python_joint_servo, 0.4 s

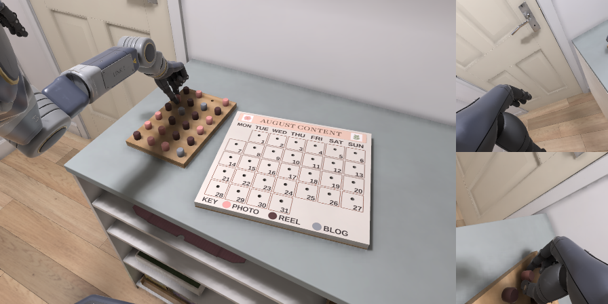R joints -36 47 59 51 -42 -42 -22, 661 -139 795, 6 -28 -96, 98 20 0, 8, tips 15 29 125, 16 61 126, 6 44 74, -10 40 66, -22 39 60. L joints 4 31 -2 108 2 -103 -1, 514 208 1006, 0 0 -100, -100 0 0, 96, tips 15 12 123, 21 -106 124, 4 -106 125, -13 -107 122, -28 -104 102. Torso joints 618. Base. Camera -80 -486 1353, 69 18 -70, 23 -97 -3
right.servo_j([-0.624, 0.819, 1.031, 0.883, -0.741, -0.724, -0.382])
right.gripper.move(0.008)
right.move_thumb(0.015, 0.029, 0.125)
right.move_index(0.016, 0.061, 0.126)
right.move_middle(0.006, 0.044, 0.074)
right.move_ring(-0.010, 0.040, 0.066)
right.move_little(-0.022, 0.039, 0.060)
left.servo_j([0.066, 0.549, -0.032, 1.890, 0.038, -1.793, -0.012])
left.gripper.move(0.096)
left.move_thumb(0.015, 0.012, 0.123)
left.move_index(0.021, -0.106, 0.124)
left.move_middle(0.004, -0.106, 0.125)
left.move_ring(-0.013, -0.107, 0.122)
left.move_little(-0.028, -0.104, 0.102)
torso.move(0.618)
base.move(0.000, 0.000, 0.000)

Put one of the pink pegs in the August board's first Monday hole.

right.servo_j([-0.624, 0.819, 1.032, 0.884, -0.740, -0.725, -0.382])
right.gripper.move(0.000)
right.move_thumb(0.017, 0.047, 0.119)
right.move_index(0.019, 0.043, 0.120)
right.move_middle(0.006, 0.044, 0.071)
right.move_ring(-0.010, 0.040, 0.063)
right.move_little(-0.021, 0.039, 0.057)
